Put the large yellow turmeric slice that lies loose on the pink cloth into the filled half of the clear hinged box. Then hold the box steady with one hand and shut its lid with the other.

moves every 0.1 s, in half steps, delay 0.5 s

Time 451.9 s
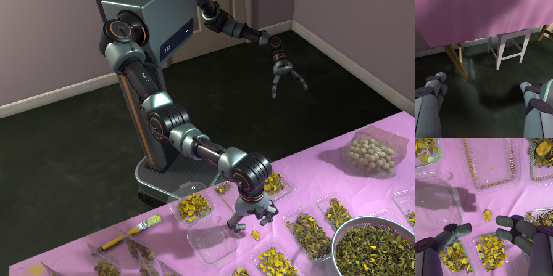C545 R511704365500600500593500536037t500473629i512526631m488526631e456656423 L572739555518560422402513487126t500575645i512426647m488426647e492682633

R506520499500476500500
R508526501500470500500
R510528499500464500500
R510530499500464500500
R508530501498468500500
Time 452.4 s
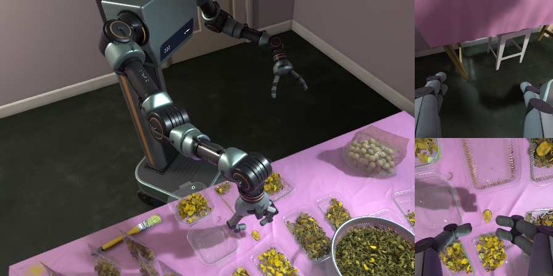C545 R511705365500600500593500536037t500473629i512526631m488526631e456656423 L572739555518560422402513487126t500575645i512426647m488426647e492682633

R504532502498480500500
R500532500500492500500
R496530500
R498522500 L498498500
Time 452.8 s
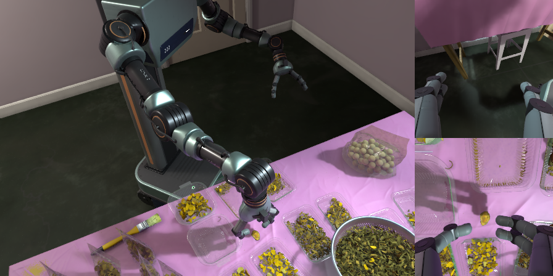C545 R513710365500600500583500556037t500473629i512526631m488526631e459654423 L572739555518560422402513487126t500575645i512426647m488426647e492682633

R498514502500500498500
R496516502
R496516500t500500501
R496516500
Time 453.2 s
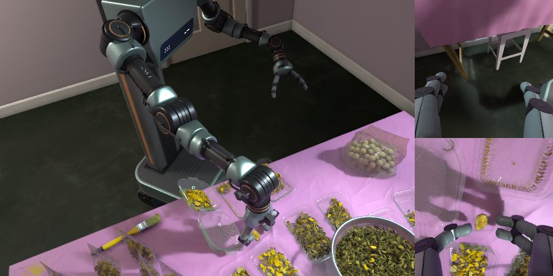C545 R515717365499600500573501569036t500473629i512526631m488526631e462652424 L572739555518560422402513487126t500575645i512426647m488426647e492682633

Ri500501502m500501502
hold
Rt500500502
Ri500501503
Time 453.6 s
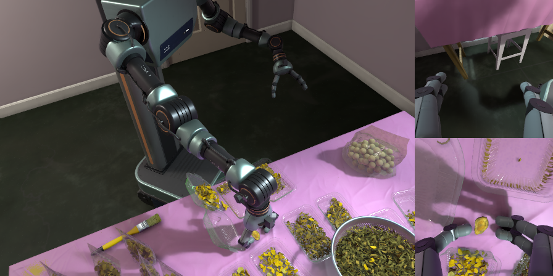C545 R515719365501600499573500569036t500473629i512526629m488525630e462651424 L572739555518560422402513487126t500575645i512426647m488426647e492682633

Rt500502501i500499502m500499502
R496512502t500505501i500496501m500496501
R496506502
R494504501i500496501m500495501
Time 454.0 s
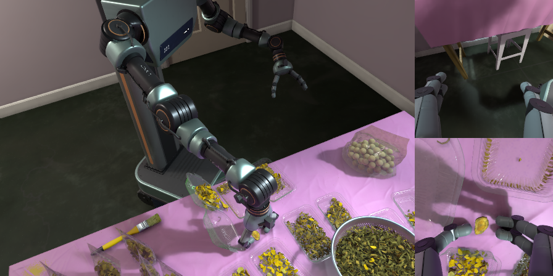C545 R515719365501600499573500569036t500473629i512526629m488526630e463650424 L572739555518560422402513487126t500575645i512426647m488426647e492682633

Rt500502500i500496500m500496500
R496504502t500502500i500495500m500495500
Rt500502500m500495500
Rt500503501i500496501
